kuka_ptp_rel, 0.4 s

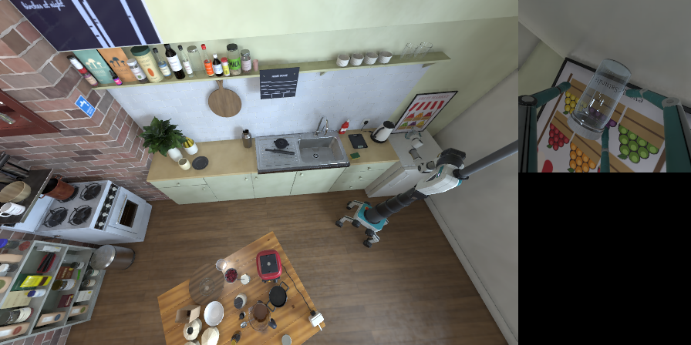R joints -7 21 57 62 -49 -12 -20, 210 -964 81, 28 -91 -30, 96 29 0, 112, tips 0 -81 199, 45 28 200, -46 28 200. Torso joints 533. Base. Camera 613 1291 1698, 35 -36 -87, -76 -65 -4

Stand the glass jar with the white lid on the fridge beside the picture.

PTP_REL {A1 -2.06, A2 -0.98, A3 -1.38, A4 3.16, A5 1.73, A6 -1.89, A7 0.16}
GRIP(108.2)
SET_thumb({thumb_x 0.0, thumb_y 1.3, thumb_z -0.1})
SET_middle({middle_x 1.1, middle_y -1.2, middle_z 0.1})
